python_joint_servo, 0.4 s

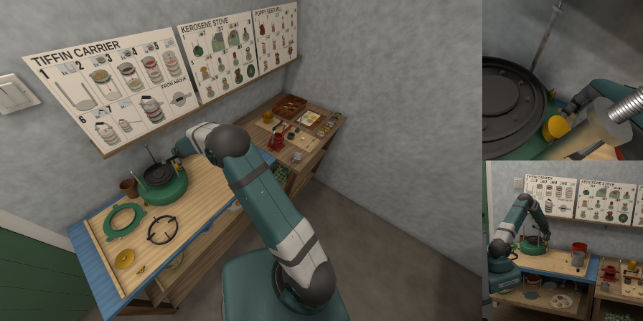R joints -33 46 86 9 16, 621 390 103, -5 17 -98, 94 34 1, 16, tips 9 24 124, 16 66 125, 6 44 64. Torso joints 624. Base. Camera 18 161 773, 65 -10 -75, -15 -99 0
arm.servo_j([-0.573, 0.808, 1.499, 0.161, 0.284])
arm.gripper.move(0.016)
arm.move_thumb(0.009, 0.024, 0.124)
arm.move_index(0.016, 0.066, 0.125)
arm.move_middle(0.006, 0.044, 0.064)
torso.move(0.624)
base.move(0.000, 0.000, 0.000)

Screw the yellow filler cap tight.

arm.servo_j([-0.557, 0.779, 1.652, -0.087, 0.729])
arm.gripper.move(0.001)
arm.move_thumb(0.019, 0.041, 0.120)
arm.move_index(0.017, 0.051, 0.121)
arm.move_middle(0.006, 0.045, 0.063)
